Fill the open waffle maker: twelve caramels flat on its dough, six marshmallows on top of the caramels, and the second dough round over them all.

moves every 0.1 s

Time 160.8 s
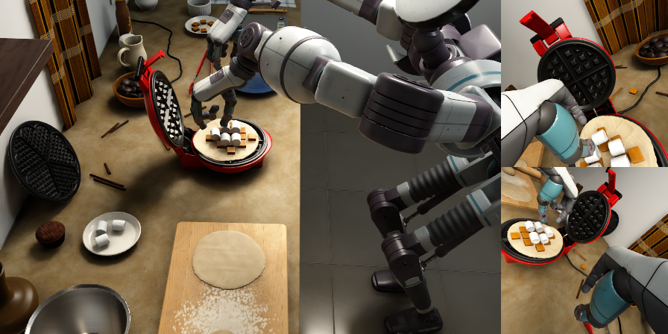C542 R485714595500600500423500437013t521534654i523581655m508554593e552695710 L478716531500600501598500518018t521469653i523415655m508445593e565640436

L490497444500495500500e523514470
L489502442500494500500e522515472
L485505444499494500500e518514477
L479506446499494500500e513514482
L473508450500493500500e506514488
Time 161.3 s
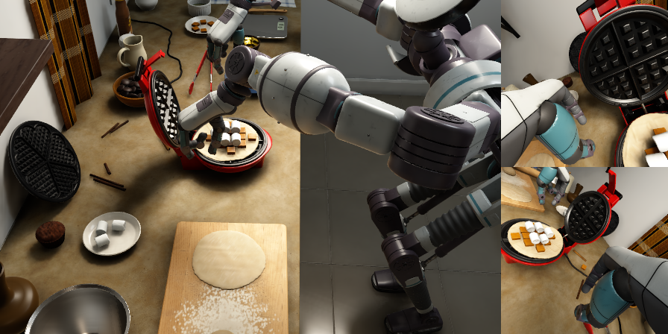C542 R485714595500600500423500437013t521534654i523581655m508554593e552695710 L472715503500600500596500527019t521469653i522415655m508445593e575647423

L467509453500493500500e499512494
L462510457499493500500e492510500
L458510462499493501500
L455510466499493501500
L453510468499493501500
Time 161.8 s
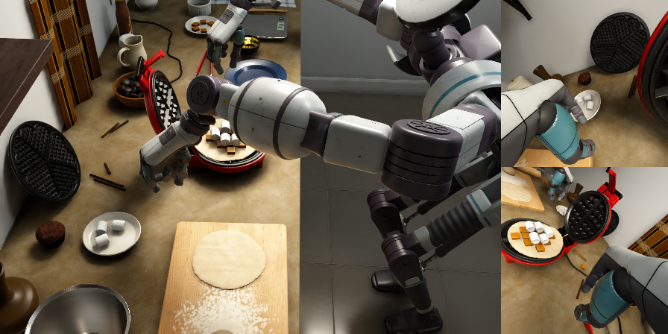C542 R485714595500600501423500437013t521534654i523581655m508554593e552695710 L451720478501600500592499540019t521469653i522415655m508445593e571652424

L451511471500493501500
L450512472500494501500e472512518
L450513473499494501500e470515520
L452515474499495501500
L459517478499496501500
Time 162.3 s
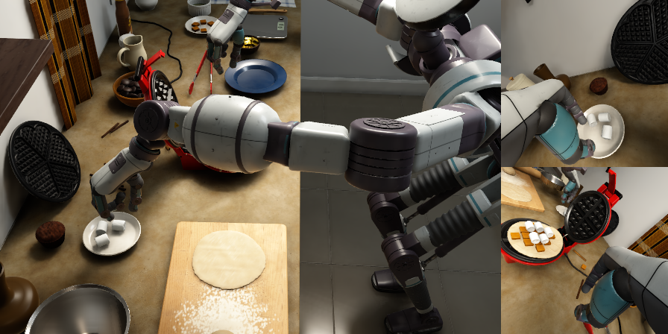C542 R485714595500600501423500437013t521534654i523581655m508554593e552695710 L429726464501600501587499549019t521469653i522415655m508445593e556658433

L467517483499497502500
L480515491499498502500
L490513496
L497508499500499501500
L499503501
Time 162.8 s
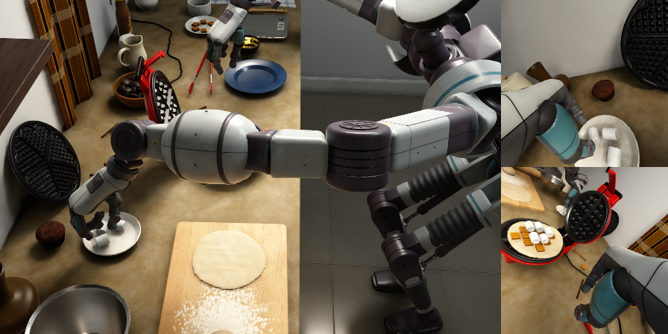C542 R485714595500600500423500437013t521534654i523581655m508554593e552695710 L417734458500600500585500553019t521469653i522415655m508445593e549663438

hold
hold
hold
hold
L500506500500502500500
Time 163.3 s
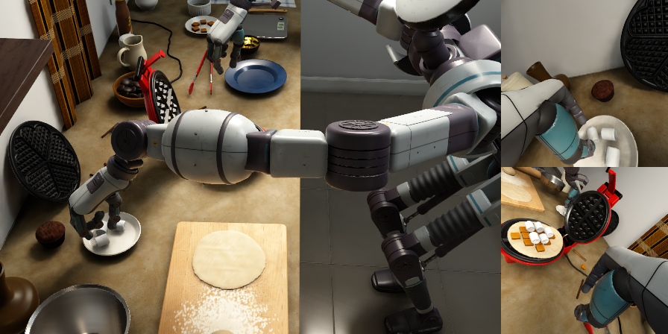C542 R485714595500600500423500437013t521534654i523581655m508554593e552695710 L416734458500600500585500553019t521469653i522415655m508445593e549663439

L500511500500503500500
L500514500500503500500
L500512500
L501509500
L502505501
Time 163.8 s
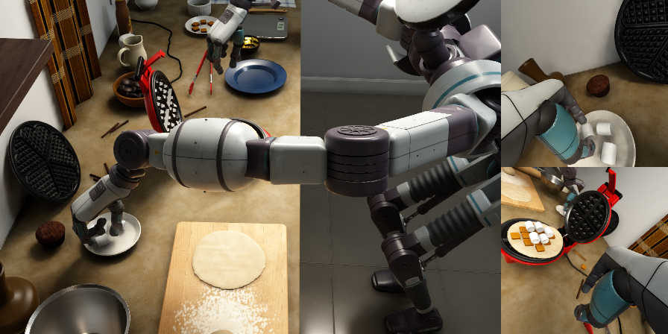C542 R485715595500600500423500437013t521534654i523581655m508554593e552695710 L417740458500600500587500550019t521469653i522415655m508445593e549666438

L502503502
L503503502
L503503502
L503503501
L502502501
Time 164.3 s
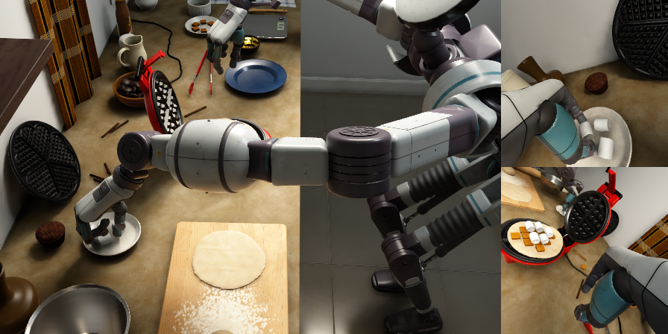C542 R485714595500600500423500437013t521534654i523581655m508554593e552695710 L418741459500600500587500550019t521469653i522415655m508445593e550666437

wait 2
Lt500499500i500501500
Lt500496500i501505500
hold
Lt500496500
Lt500501500i500501500m500500499
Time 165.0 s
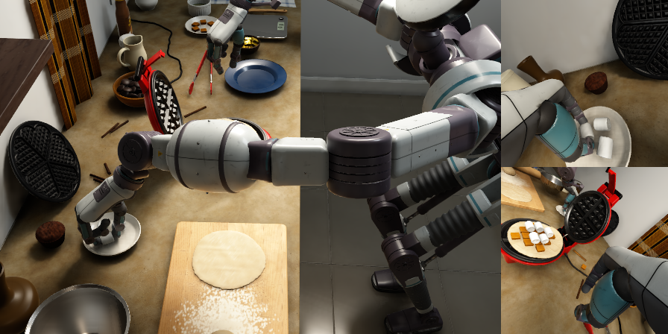C542 R485714595500600500423500437013t521534654i523581655m508554593e552695710 L418741459500600500587500550014t521466653i523419655m508445592e550666437

Lt500501500
Lm500500498
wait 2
L500495500
L501489501
L506481504500503500500
L515477509500508500500
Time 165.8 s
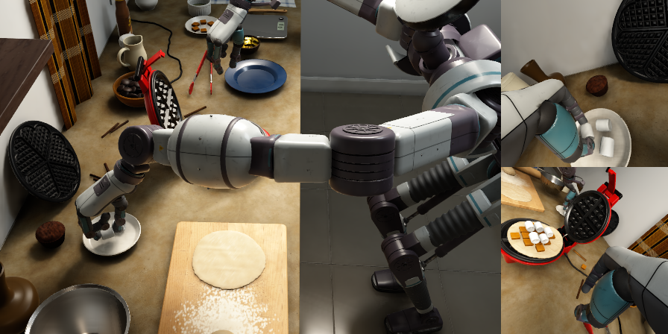C542 R485715595500600500423500437013t521534654i523581655m508554593e552695710 L420736460500600500588500548014t521466653i523419655m508445591e551664436

L528477516500514500500
L539480522500519500500e532494471
L544484526500524500500
L546487527501526499500
L546489527501528499500
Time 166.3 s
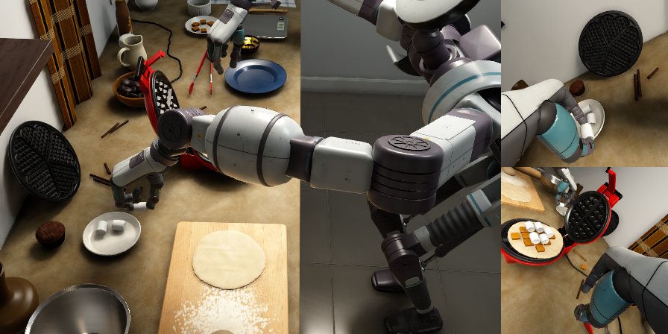C542 R485714595500600500423500437013t521534654i523581655m508554593e552696710 L440727472499600499599501511014t521466653i523419655m508445591e567660423

L546489528501530499500
L546490529501532499500
L545490531501532499500e522513481
L543491532501533498500
L542492534501533498500
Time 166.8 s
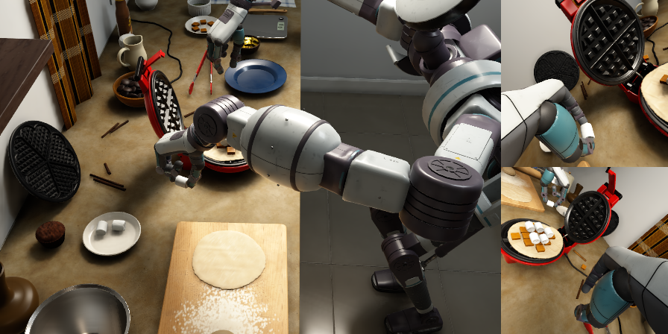C542 R485714595500600500423500437013t521534654i523581655m508554593e552695710 L461722486499600499592501462014t521466653i523419655m508445591e580665412

L540491536501534499500
L538490539501534499500
L536490541501533498500e492508502
L534491543500532498500
L532493544500531499500
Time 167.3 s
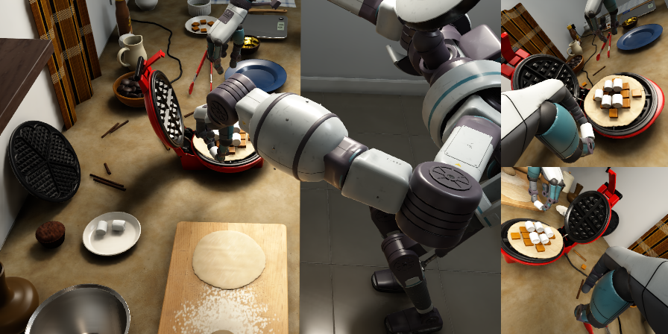C542 R485714595500600500423500437013t521534654i523581655m508554593e552695710 L482717508499600499551500414014t521466653i523419655m508445591e580668411

L531493546501529499500
L530494547501527498500
L529495546501525498500e476500516
L525500541500521499500e476503516
L521505534500516499500e480503514
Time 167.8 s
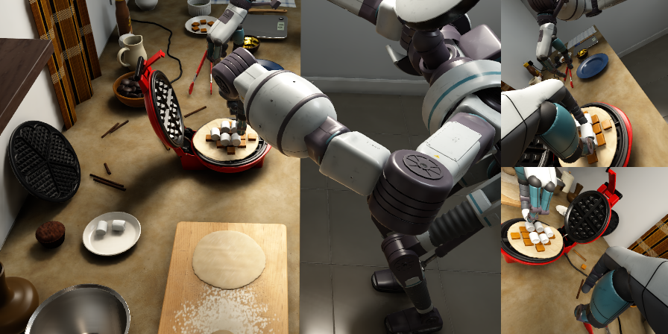C542 R485714595500600500423500437013t521534654i523581655m508554593e552695710 L496715530499600499511499401014t521466653i523419655m508445591e569667418

L514510522501511499500
L507510512501506499500
L502507504
hold
hold
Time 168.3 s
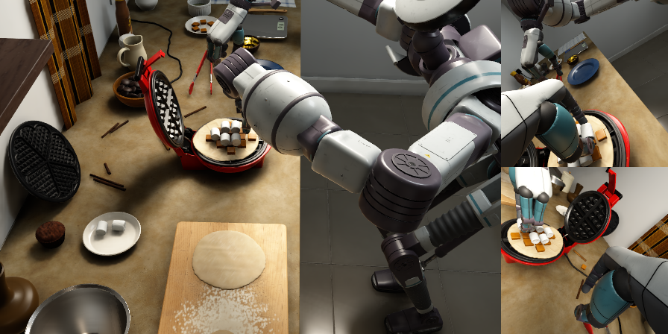C542 R485714595500600500423500437013t521534654i523581655m508554593e552696710 L499718535500600500503500400014t521466653i523419655m508445591e565668421

hold
hold
L500500500500501500500
hold
hold
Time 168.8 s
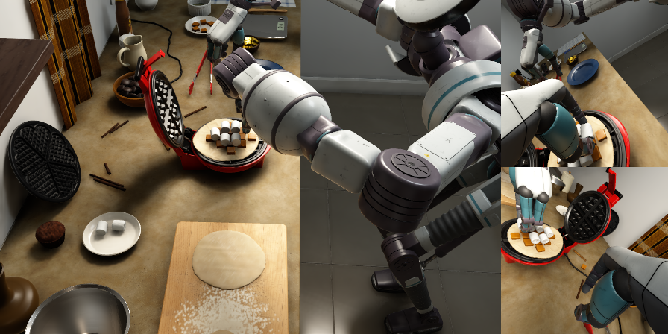C542 R485714595500600500423500437013t521534654i523581655m508554593e552696710 L499718535500600500503500400014t521466653i523419655m508445591e565669421

hold
hold
hold
hold
hold
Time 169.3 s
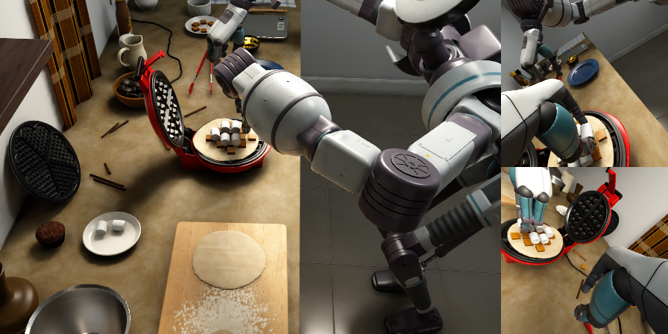C542 R485714595500600500423500437013t521534654i523581655m508554593e552696710 L499718535500600500503500400014t521466653i523419655m508445591e565669421

L499507500500496500500
L499514499500492500500
L500516499
L500513500
L500509500
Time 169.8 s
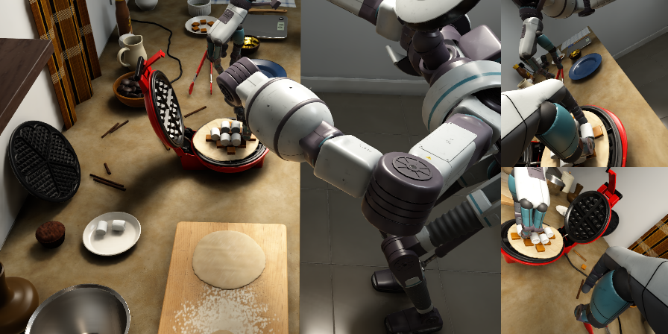C542 R485714595500600500423500437013t521534654i523581655m508554593e552696710 L499723535500600500510500400014t521466653i523419655m508445591e566669420

L500506500
hold
L500500500t500501500i499498500m500501501
L500495500i499497500m500500502
L500488499
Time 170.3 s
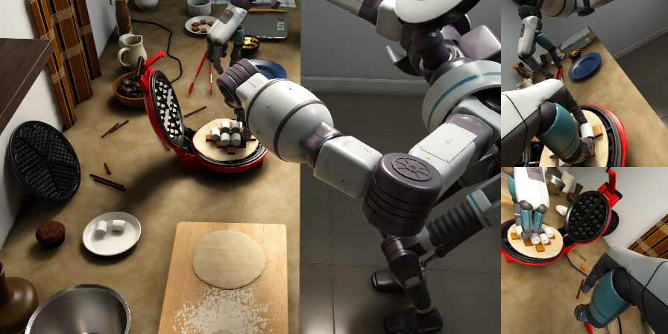C542 R485714595500600500423500437013t521534654i523581655m508554593e552696710 L499724535500600500509500400015t521467653i523417655m508446592e566670420

L499479496m500500501
L498475489499500500500t500501500
L497480471498501500500
L495489454497502499500e518505485
L493499441497503499500e521511482
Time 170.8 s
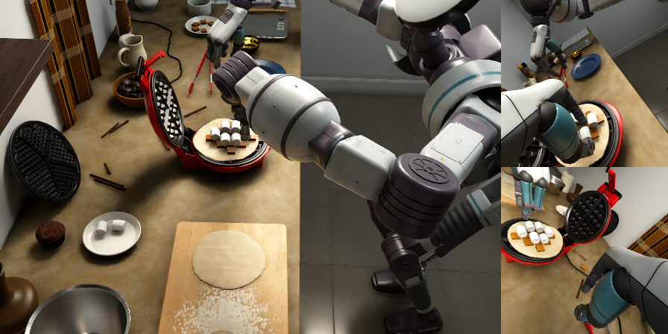C542 R485714595500600500423500437013t521534654i523581655m508554593e552695710 L498715524500600498508498400016t521468653i523417655m508446593e572668416

L492505436496503499500e520514483
L492510434495504499500
L492512435494504500500
L493515436494504500500
L493518436494504499500
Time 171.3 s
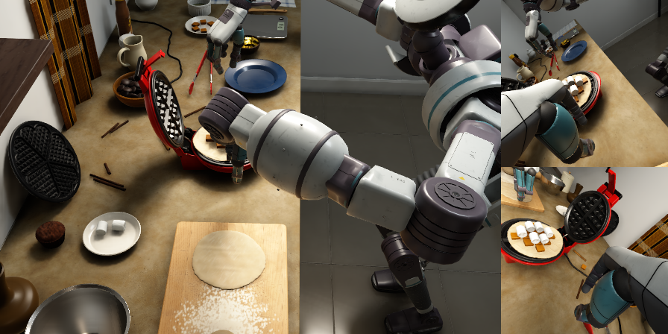C542 R485714595500600500423500437013t521534654i523581655m508554593e552696710 L494720488499600490501490400016t521468653i523417655m508446593e582674408

L493521439495503499500e512512491
L493522444495503500500e510514492
L495523455496502500500e508511494
L496523467496502500500
L498520481
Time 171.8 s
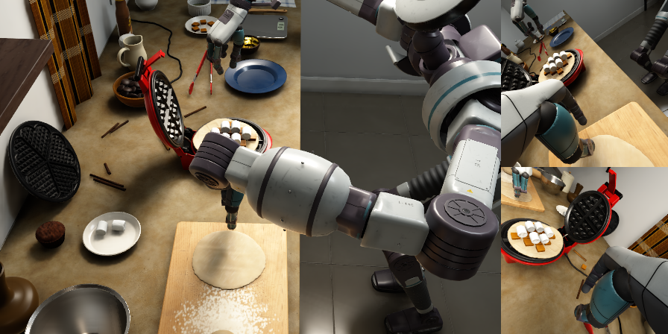C542 R485714595500600500423500437013t521534654i523581655m508554593e552696710 L491732464499599484497484401017t521468653i523417655m508446593e588680404

L499515491
L499509497
hold
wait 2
Lt500501501i500497501m500500501
Lt500511502i500486502m499499513
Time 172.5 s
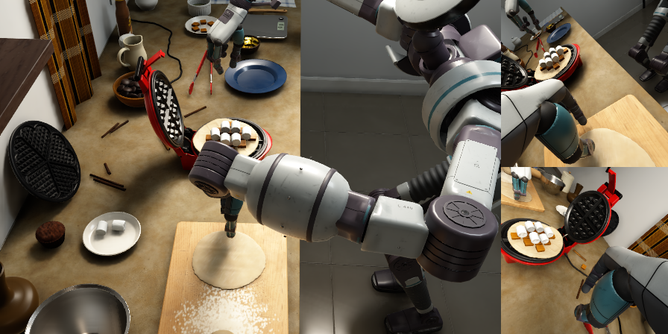C542 R485714595500600500423500437013t521534654i523581655m508554593e552695710 L491735462499599483497483401017t521468653i523416655m508446593e588681404

Lt500527503i500471502m498487538
Lt501535500i503466499m497452556
Lt501534497i506469496m498429546
Lt500523496i507480496m499437523
Lm500470504
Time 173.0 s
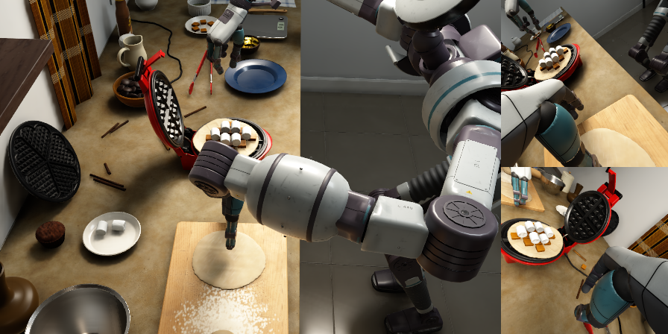C542 R485714595500600500423500437013t521534654i523581655m508554593e552695710 L491735462499599483497483401111t522509653i528374654m505382655e588681404

Lm500488500
hold
L500501500t500497501i500508501m500504500
L499504500t500494502i500512502m500510500
L498505500t500490501i500514501m500511500
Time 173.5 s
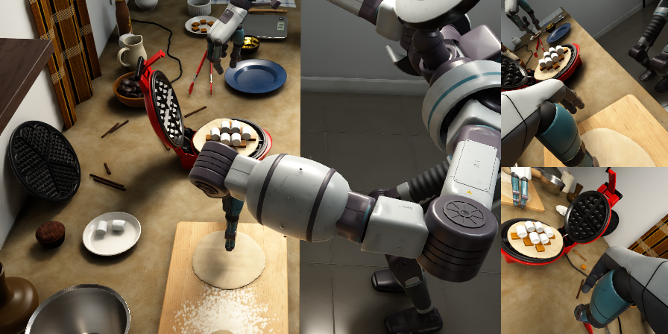C542 R485714595500600500423500437013t521534654i523581655m508554593e552695710 L491735462499599483497483401118t521513652i530375654m505374655e588681404

Lt500489501i500512500m500510500
L499501500t500489500i500510500m500510500
Lt500490500i500504500m500505500
Lt500492500i500503500m500505500
Lt500497500m500503500
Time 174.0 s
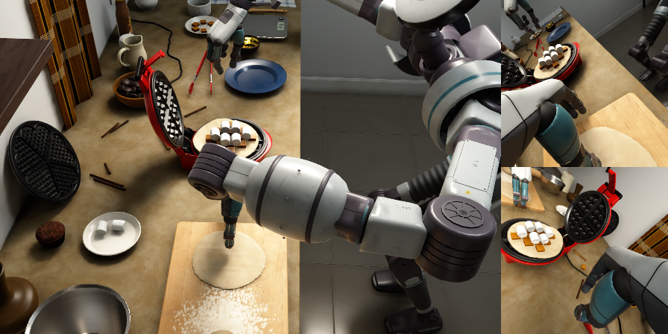C542 R485714595500600500423500437013t521534654i523581655m508554593e552695710 L490736462499599483497483401085t521495654i530390655m506388655e588681404

Lt500501500i501500500m501500500
Lt500501500i500501500m501500500
L500501500t500499500m500501500
L500504500t500501500m500501500
L500506500t500501500
L500506500t500501500
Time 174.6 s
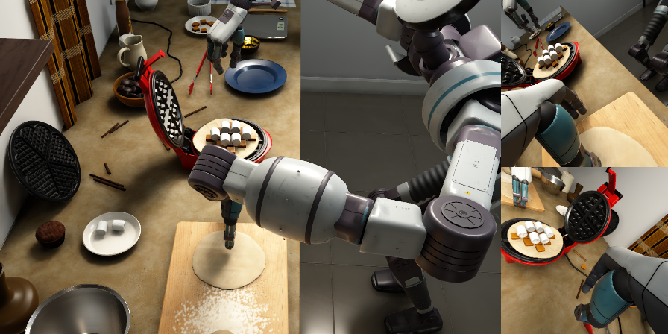C542 R485714595500600500423500437013t521534654i523581655m508554593e552695710 L490737462499599483497483401083t521495654i530392655m506391655e588681404

L500505500
L500506500m500501500
L500506500
L500506500
L500505500
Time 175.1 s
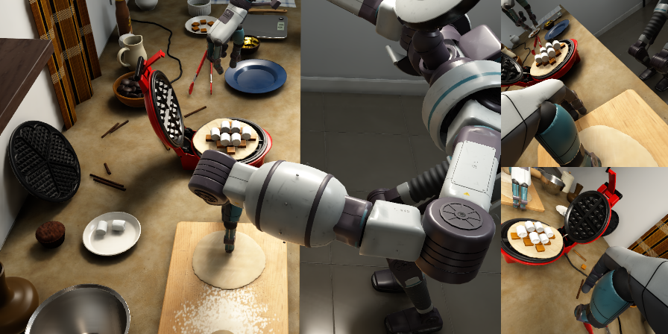C542 R485714595500600500423500437013t521534654i523581655m508554593e552695710 L490740462499599483497483401083t521495654i530392655m506391655e587682404

L500505500i500501500
L500500500t500499500
hold
hold
hold
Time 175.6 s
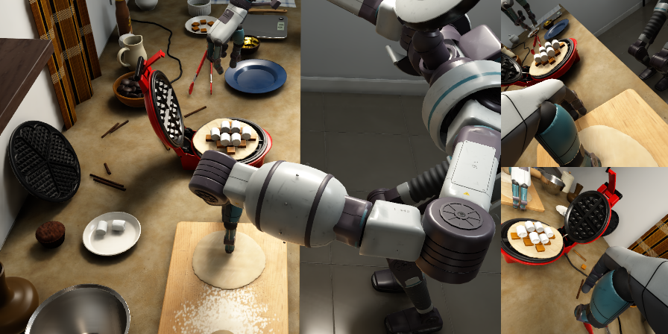C542 R485714595500600500423500437013t521534654i523581655m508554593e552695710 L490741462499599483496483402083t521496654i530393655m506391655e588682404

hold
L500500500
Lt500497500i500501500
L500503500501501500500t500491500i500506500m500503499
L500505500t500500499i500501500m500502500
L500504501t500497500m500502500
L500503503500500499500t500496500i500503500m500501500
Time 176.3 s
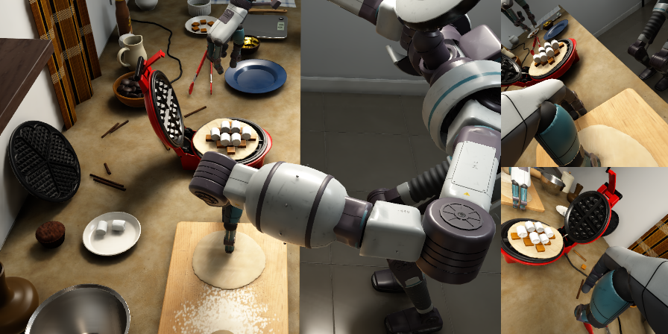C542 R485714595500600500423500437013t521534654i523581655m508554593e552695710 L490741463499599483496483401081t521495653i530395655m506393654e587682404

L499503503499500499500t501486501i500509500m500504500
L499503503499500500500t501482500i500512499m500505499
L500502504t500499500i500501500m500503500
L501502504500500500500i500498500m500504500
L500503504499500500500t501495500i500503500m500501500
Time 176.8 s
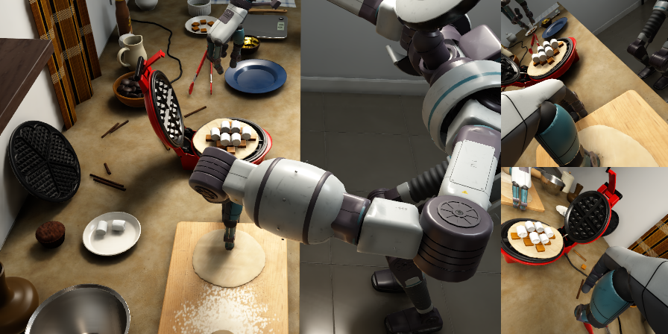C542 R485714595500600500423500437013t521534654i523581655m508554593e552695710 L490741464499598481496481402073t521493653i530401654m506398654e586682405

L500503504t501485500i500509499m500503500
L500502504499500500500t502476499i500514498m500505499
L500502504499500500500t501477498i500512498m500506499
L500502504499500500500t502475497i500513498m500508499
L501503504499500500500t501481497i500512498m500508499
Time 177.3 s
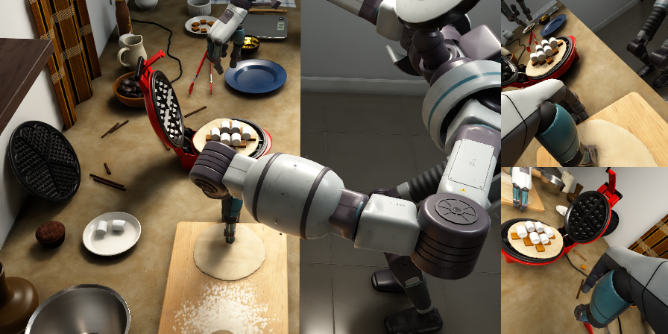C542 R485714595500600500423500437013t521534654i523581655m508554593e552695710 L490741466499598478496478402048t522477653i530412653m506405653e585681405

L501503503498500499500t501481497i499514498m500509499
L500503503498500499500t502480496i499515497m500509499
L500503503498500500500t502481496i500515497m500507499
L500503503498501500500t502483496i500516497m500506500
L500504503498501500500t501488497m500505500
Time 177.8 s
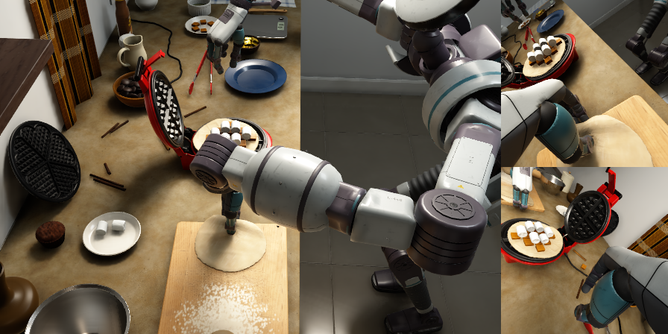C542 R485714595500600500423500437013t521534654i523581655m508554593e552695710 L490741468499596474496474404022t523461650i530420653m506417652e584679406

L500504502498500500500t500495500i500510499m500503501
L500504502497500500500t500499501i500507499
L500504502497500500500t499502501i500504500m500500501
L500504502496500500500t499503501i500503500
L500504502496500500500m500501501
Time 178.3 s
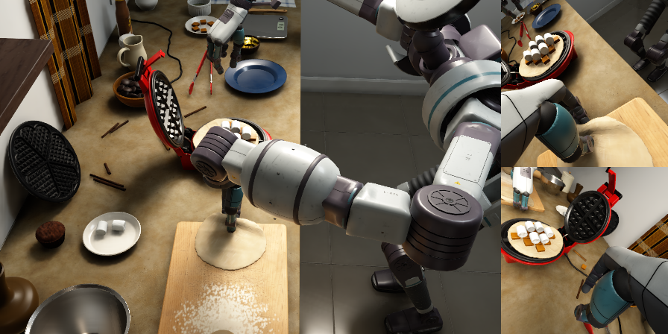C542 R485714595500600500423500437013t521534654i523581655m508554593e552695710 L490741469499595468496468405020t522463652i530425654m506420653e582678408

L500504503495500500500t500500501
L500503504495500500500i500503499
L500503504495500500500t500497500i500504500m500502500
L500502504495500500500t500495499i500504500m500502500
L500502504495500500500t500493498i500504499m500503499
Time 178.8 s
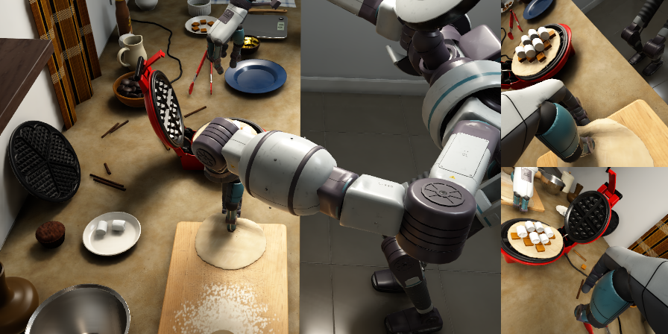C542 R485714595500600500423500437013t521534654i523581655m508554593e552695710 L490742471498592460496460409020t522465653i530428654m506422654e579675410

L500501504496500500500t500491498i500504499m500503499
L500500504497501500500t500491498i500504499
L500500504497501500500t500491498i500504499m500502500
L501499504497500500500t501491498i500504499m500502500
L500499504t501491498i500504499m500503500
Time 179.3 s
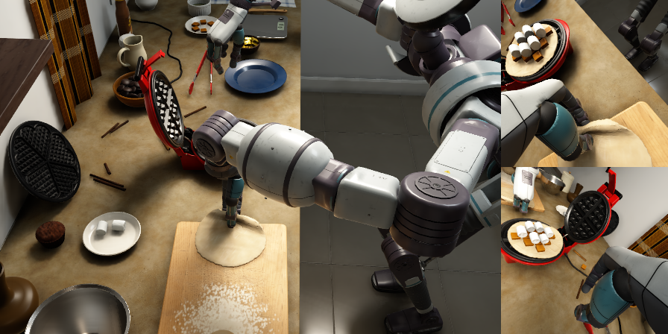C542 R485714595500600500423500437013t521534654i523581655m508554593e552695710 L491741473498589454496454411009t522458651i530433652m506426653e577673412

L500499503499500500500t501491498i500504499
Lt501492498i500505498m500503499
Lt501490497i499506498m500503499
Lt501490497i499507498m500503499
Lt501489497i499507498
L500499500t501488496i500509497m500502499
